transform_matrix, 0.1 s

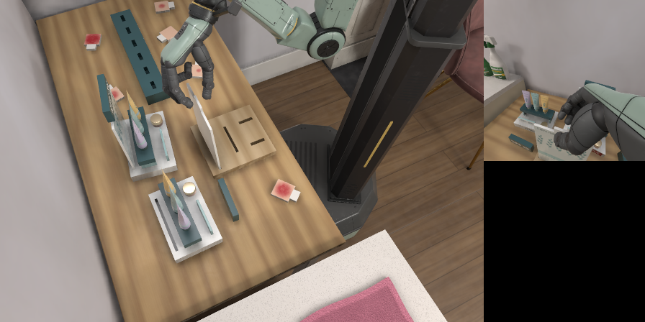R 404 262 251, -27 42 -87, 87 50 -2, 26, tips 19 33 149, 31 79 150, 9 79 150, -13 49 80. Base. Camera 249 795 934, 5 -48 -88, -100 -10 0
matrix: -0.419 0.868 -0.265 0.404 0.758 0.496 0.425 0.262 0.500 -0.023 -0.866 0.251; gripper: 0.026; thumb: 0.019 0.033 0.149; index: 0.031 0.079 0.150; middle: 0.009 0.079 0.150; ring: -0.013 0.049 0.080
base: 0.000 0.000 0.000

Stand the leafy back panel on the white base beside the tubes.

matrix: -0.419 0.869 -0.264 0.403 0.759 0.494 0.424 0.261 0.499 -0.023 -0.866 0.234; index: 0.031 0.078 0.150; middle: 0.009 0.078 0.150; ring: -0.013 0.048 0.079
